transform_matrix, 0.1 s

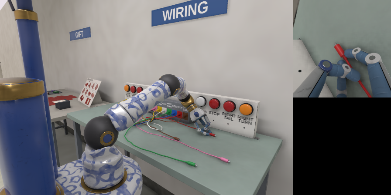R 657 -163 16, -2 -67 -74, 4 74 -67, 22, tips 0 26 111, 15 6 145, -14 6 145. Base. Camera -279 -465 426, 76 61 -22, 62 -78 -1
matrix: -0.999 0.041 -0.021 0.657 0.045 0.739 -0.672 -0.163 -0.012 -0.672 -0.740 0.016; gripper: 0.022; thumb: 0.000 0.026 0.111; index: 0.015 0.006 0.145; middle: -0.014 0.006 0.145
base: 0.000 0.000 0.000

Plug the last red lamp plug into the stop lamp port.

matrix: -0.999 0.041 -0.022 0.657 0.046 0.740 -0.671 -0.164 -0.011 -0.671 -0.741 0.014; gripper: 0.029; index: 0.016 0.015 0.149; middle: -0.017 0.013 0.150
